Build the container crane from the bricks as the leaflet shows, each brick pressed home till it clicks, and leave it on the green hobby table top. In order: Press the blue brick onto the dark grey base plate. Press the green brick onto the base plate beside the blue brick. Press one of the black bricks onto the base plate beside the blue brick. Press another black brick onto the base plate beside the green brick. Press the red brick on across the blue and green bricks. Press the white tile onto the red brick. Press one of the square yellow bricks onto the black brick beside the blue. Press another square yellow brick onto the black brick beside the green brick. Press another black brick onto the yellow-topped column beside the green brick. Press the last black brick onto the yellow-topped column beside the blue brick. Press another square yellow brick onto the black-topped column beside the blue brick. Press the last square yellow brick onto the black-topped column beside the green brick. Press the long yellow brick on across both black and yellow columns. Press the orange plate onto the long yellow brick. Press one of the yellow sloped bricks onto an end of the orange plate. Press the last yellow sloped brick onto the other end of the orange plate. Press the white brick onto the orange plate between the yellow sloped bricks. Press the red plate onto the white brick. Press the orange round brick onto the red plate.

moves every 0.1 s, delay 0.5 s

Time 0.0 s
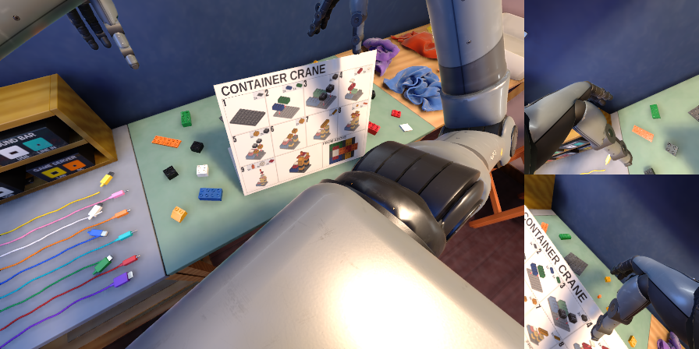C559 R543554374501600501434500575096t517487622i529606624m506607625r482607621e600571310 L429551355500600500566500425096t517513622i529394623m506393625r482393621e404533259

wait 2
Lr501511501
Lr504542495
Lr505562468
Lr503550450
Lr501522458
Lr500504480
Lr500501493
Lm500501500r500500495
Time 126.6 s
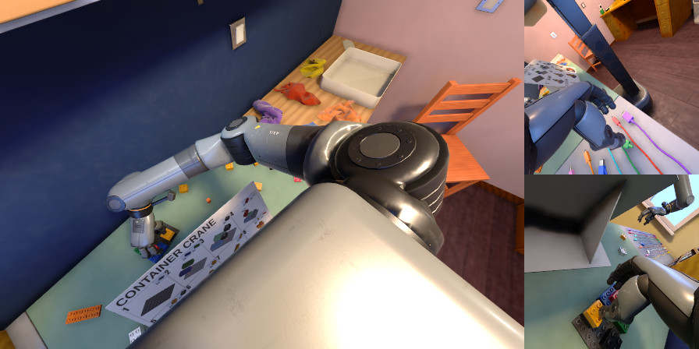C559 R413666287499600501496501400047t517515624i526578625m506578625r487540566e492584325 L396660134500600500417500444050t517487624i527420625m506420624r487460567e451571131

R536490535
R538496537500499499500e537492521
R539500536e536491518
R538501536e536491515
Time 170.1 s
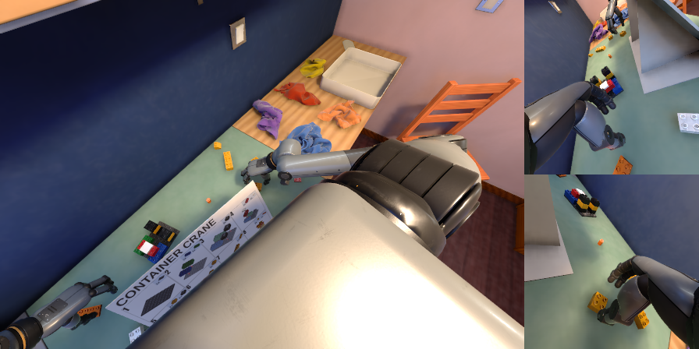C559 R495672346498600503401498510055t516511624i527583625m506583625r487540566e593585311 L386662243500600500461500408050t517487624i527420625m506420624r487460566e402564154

R501509499500500499500t500505500i500496500m500495500
R501517499500500498500
R501518499i500495500m500495500
R500513500t500504500i500495500m500495500
R500509500t500504500i499494500m500495500
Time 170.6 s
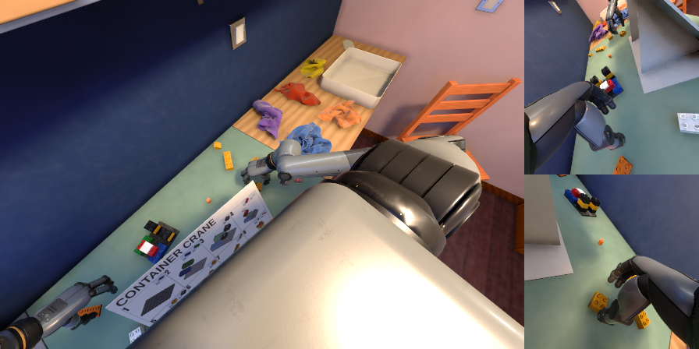C559 R495672346498600503401498510055t516511624i527583625m506583625r487540566e593585311 L386662243500600500461500408050t517487624i527420625m506420624r487460566e402564154

Rt500504500i499494500m500495500
R500501500t500504500i499493500m500495500
Rt500504500i499493500m500495500
Rt500505500i499493500m500495500
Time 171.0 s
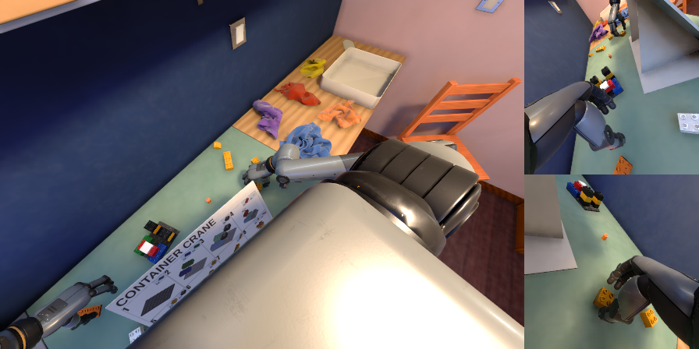C559 R495679345500600503401500510044t517516624i526577625m506577625r487540566e591589310 L386662243500600500461500408050t517487624i527420625m506420624r487460566e402564154

Rt500505500i499493500m500494500
R500497500t500500499i500498500m500494500
R500493500t501504499i500496499m500499499
R500489500t501510498i500495498m500499498r500501499
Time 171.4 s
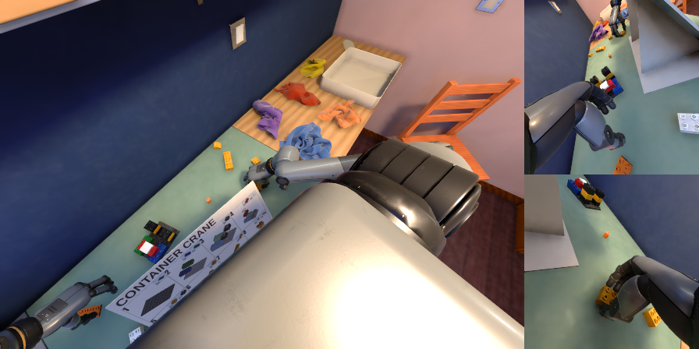C559 R495680345500600503401500510032t517521624i525569625m506570625r487540566e590589310 L386662243500600500461500408050t517487624i527420625m506420624r487460566e402564154

R500488500t501514497i500494498m500498498r500500497
R501492499t501514498i499493498m500496499
Rr500500497
Rt502512498r500500497
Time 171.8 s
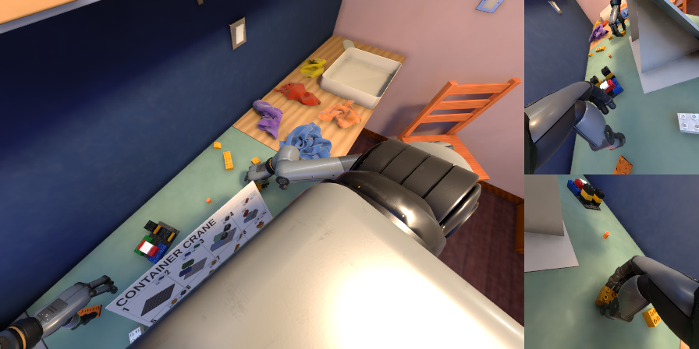C559 R495679345500600503401500510029t516520624i525565625m506566625r487540566e591589310 L386662243500600500461500408050t517487624i527420625m506420624r487460566e402564154

Rm500495498r500500497
R500498501
R500490501500497500500r500500497
R498480500500493500500
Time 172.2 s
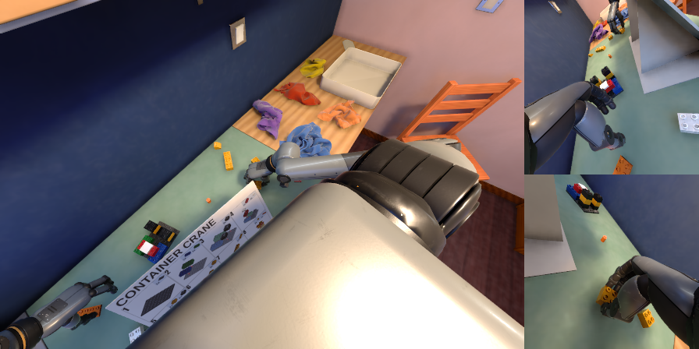C559 R495676345500600503401500510027t516523624i525566625m506567625r487540563e592587310 L386662243500600500461500408050t517487624i527420625m506420624r487460566e402564154

R488473502500489500500
R477472503499486500500r500501498e487484527
R462478505499485500500
R450484506500485500500
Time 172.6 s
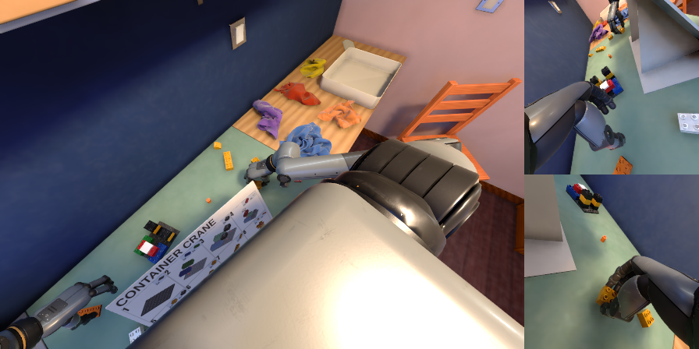C559 R495674345500600503400500509027t517523624i525566625m506566624r487540560e592585312 L386662243500600500461500408050t517487624i527420625m506420624r487460566e402564154

R445488502500485500500r500502499
R445490496500485500500
R447490489500485500500
R448490484500485500500
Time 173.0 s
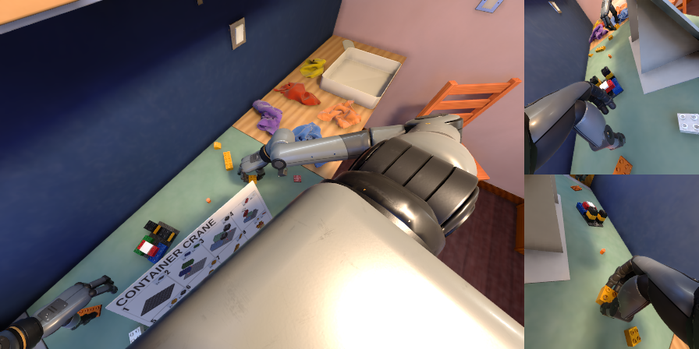C559 R486663347500600502401500490027t517523624i525566625m506566624r487541557e587580322 L386663243500600500461500408050t517487624i527420625m506420624r487460566e402565154

R450490479500486501500
R452490474500486501500
R455490469500485500500
R458490466500485500500
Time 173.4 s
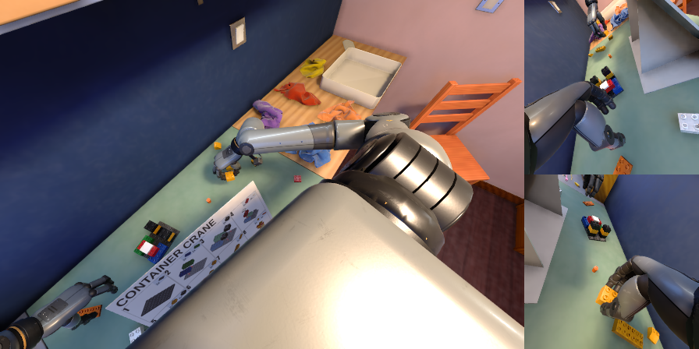C559 R462659345500600502406501467027t517523624i525566625m506566624r486543556e568588331 L386663243500600500461500408050t517487624i527420625m506420624r487460566e402565154

R461491462500486500500
R464491459499486500500
R468490456499485501500
R472490453500485501500
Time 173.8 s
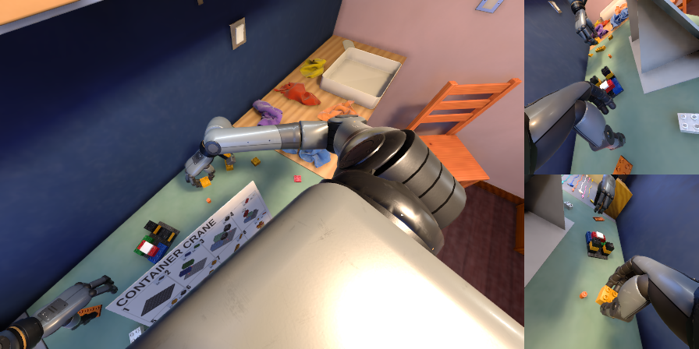C559 R441654335500600502415501447027t517523624i525566625m506566624r486543556e548593335 L386663243500600500461500408050t517487624i527420625m506420624r487460566e402565154

R476492451500486500500
R479494452500486500500
R484503458500485500500
R488514468500486500500
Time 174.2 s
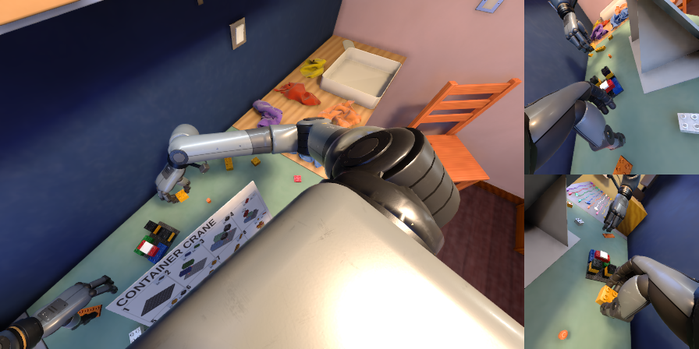C559 R426650317499600501429501430027t517523624i525566625m506566624r486543556e530595334 L386663243500600500461500408050t517487624i527420625m506420624r487460566e402565154

R494522482500488500500
R498523494499491501500
R500520500499495501500
R501514501
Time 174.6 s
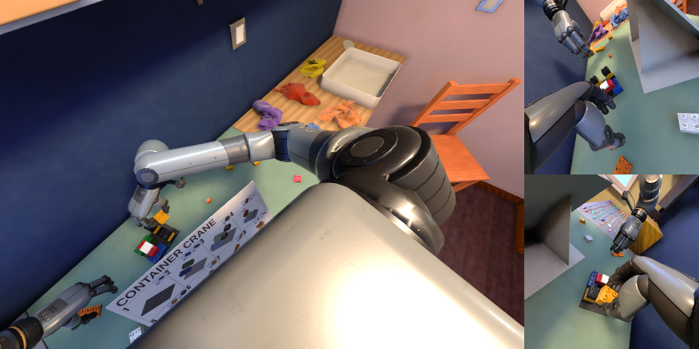C559 R416649297500600502446501416027t517523624i525566625m506566624r486543556e515596330 L386663243500600500461500408050t517487624i527420625m506420624r487460566e402565154

R501508501
R500504500
R499502500
hold
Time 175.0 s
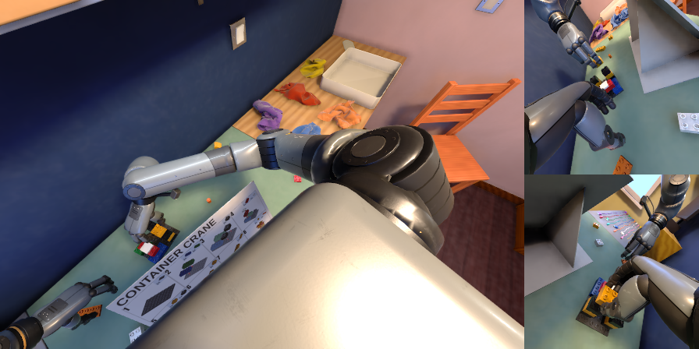C559 R414658293499600501458501409027t517523624i525566625m506566624r486543556e509597326 L386663243500600500461500408050t517487624i527420625m506420624r487460566e403565154

hold
hold
hold
R500504501501500499500t501519495i499489497m500493498r500500501
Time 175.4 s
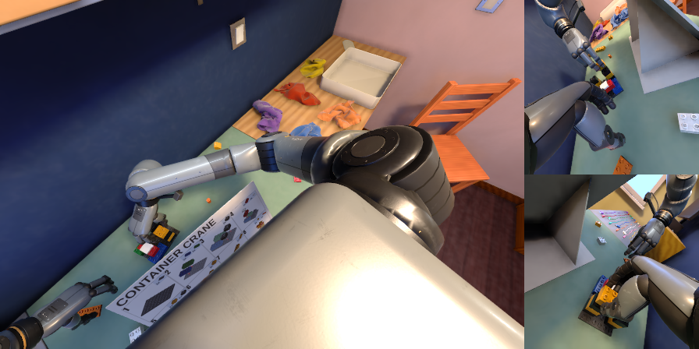C559 R414661293499600501459501409027t517523624i525566625m506566624r486543556e509598325 L386663243500600500461500408050t517487624i527420625m506420624r487460566e402565154

R499508501501501498500t502529491i499484495m500488496
R499508500t503530490m500488495
R499506500500500499500t504530490i499482494m500486494
hold
Rm500486495r500500499
hold
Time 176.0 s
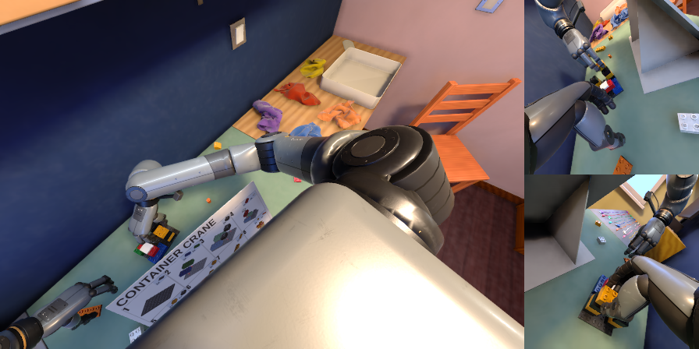C559 R414662293500600502458502409026t516523624i525566625m506567624r486543557e508598325 L386663243500600500461500408050t517487624i527420625m506420624r487460566e402565154

hold
R501505500
R501509500
R501512500
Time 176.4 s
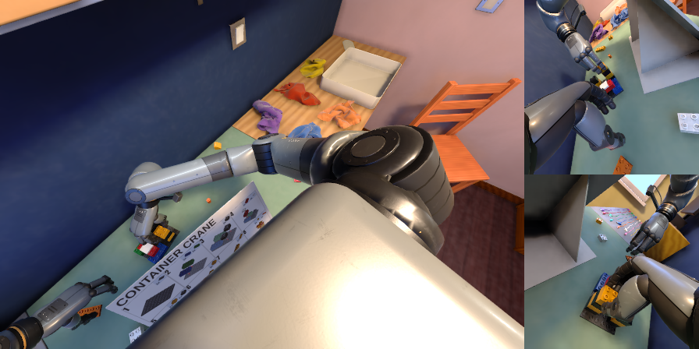C559 R414664293502600502458502409025t516524623i525565625m506566624r486543557e507598324 L386663243500600500461500408050t517487624i527420625m506420624r487460566e402565154

R500512500
R501512501
hold
R501506501
R501502501
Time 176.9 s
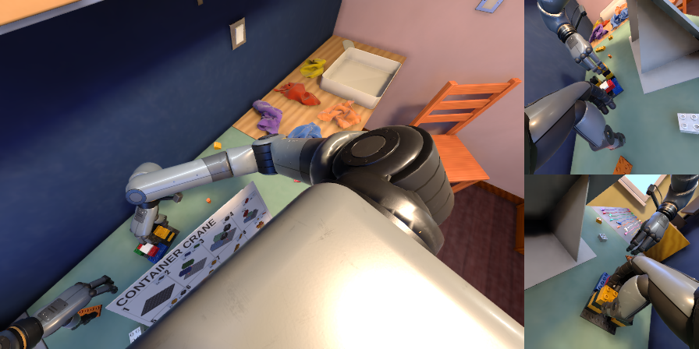C559 R414665293501600502458502409025t516523624i525565625m506566624r486543556e507598323 L386663243499600500461500408050t517487624i527420625m506420624r487460566e402565154

R501499501
R501497501
hold
hold
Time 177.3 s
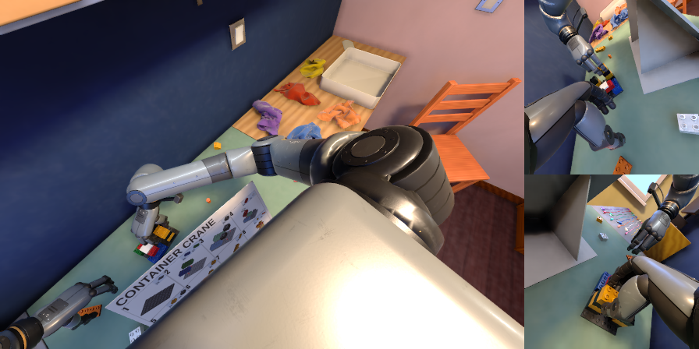C559 R413666293501600502458502409025t516523624i525564625m506565624r486543556e506599323 L386663243499600500461500408050t517487624i527420625m506420624r487460566e402565154

R500498500
hold
hold
hold
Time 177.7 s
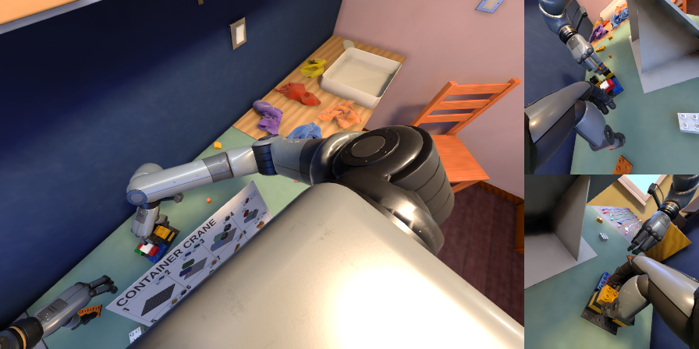C559 R414665293502600502458502409025t515523624i525565625m506565624r486543556e508598323 L386663243500600500461500408050t517487624i527420625m506420624r487460566e403564154

R500501500t502516497i499492498m500493498
R500502500t501500500i500499500m500499500
R500501499t500499500i500501500m500501500
R500498499t500499500i500502500m500502500
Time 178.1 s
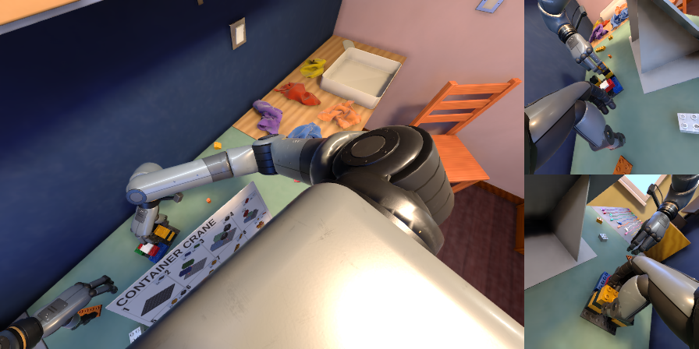C559 R414665293502600502458502409025t515523624i525565625m506566624r486543556e507598324 L386663243500600500461500408050t517487624i527420625m506420624r487460566e403565154

R500493500t500499500i500502500m500502500
R501487501t500498500i500503500m500503500
R501484500t501494500i501509500m500508500r500499504
R501481500t501490500i501514500m500513500r500497506
R501476501500501500500t501492500i501512500m500512500r500498507
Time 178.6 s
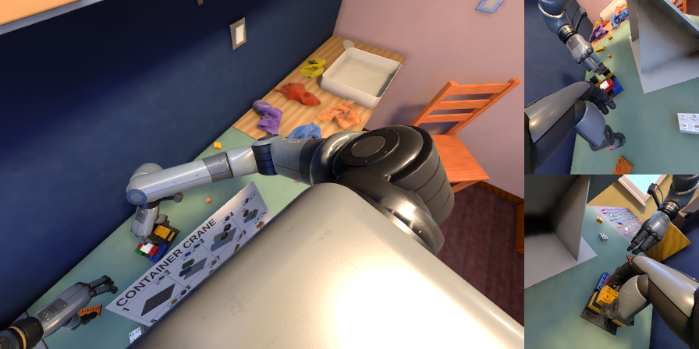C559 R414665293502600502458502409030t515520624i525566625m506567625r486543556e507598323 L386663243500600500461500408050t517487624i527420625m506420624r487460566e402565154

R503472504500502500500t501496500r500499506e506491513
R514475516500503500500r500500504
R527481529500504500500r500500503
R535489537499505500500
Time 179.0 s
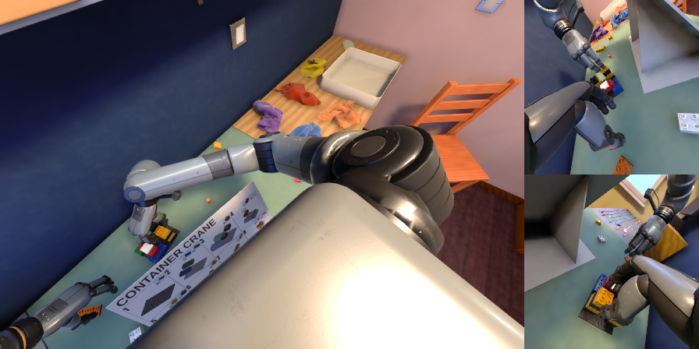C559 R414659293501600502458502409040t516516624i526573625m506573625r487542558e508597326 L386663243500600500461500408050t517487624i527420625m506420624r487460566e402565154

R537495540499505500500
R537499541500504500500
R537500540500504500500
R536500540500505500500
